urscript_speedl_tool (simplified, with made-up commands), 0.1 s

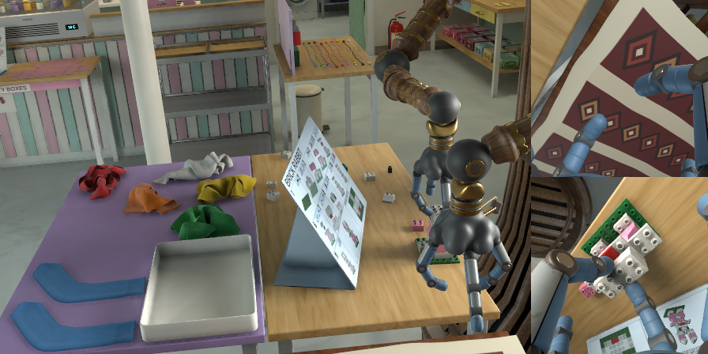R 398 780 1450, 0 100 0, -100 0 5, 26, tips 0 -22 178, 115 0 177, 0 23 178, -115 0 177. L 342 752 1056, 0 100 0, 100 0 -9, 53, tips 0 36 166, 146 0 158, 0 -36 166, -146 0 158. Base. Camera 909, -3 41 91, 100 8 0

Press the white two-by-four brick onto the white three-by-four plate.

right: speedl(in_tool([0.003, 0.001, 0.002, 0.00, 0.00, 0.00]), a=5)
right: rq_move(241)
right: set_thumb([0.000, 0.000, 0.000])
right: set_index([0.000, 0.000, 0.000])
right: set_middle([0.000, 0.000, 0.000])
right: set_ring([0.000, 0.000, 0.000])
left: speedl(in_tool([0.000, 0.000, 0.000, 0.00, 0.00, 0.00]), a=5)
left: rq_move(186)
left: set_thumb([0.000, 0.000, 0.000])
left: set_index([0.000, 0.000, 0.000])
left: set_middle([0.000, 0.000, 0.000])
left: set_ring([0.000, 0.000, 0.000])
set_base([0.000, 0.000, 0.00])
